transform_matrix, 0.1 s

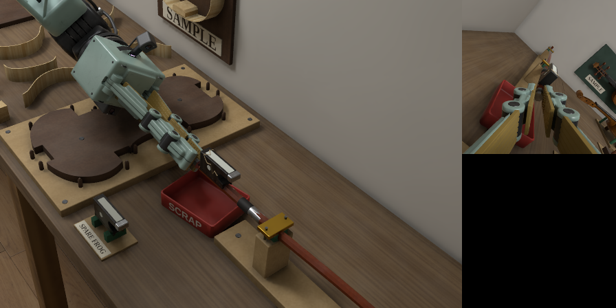R 954 -163 76, -1 -99 -17, -81 -9 58, 13. Camera 548 -731 657, 50 58 -64, 78 -62 5
matrix: 0.590 -0.808 -0.011 0.954 -0.140 -0.089 -0.986 -0.163 0.795 0.583 -0.166 0.076; gripper: 0.013

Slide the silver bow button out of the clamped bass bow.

matrix: 0.450 -0.893 -0.001 0.955 -0.151 -0.075 -0.986 -0.158 0.880 0.444 -0.169 0.076; gripper: 0.012
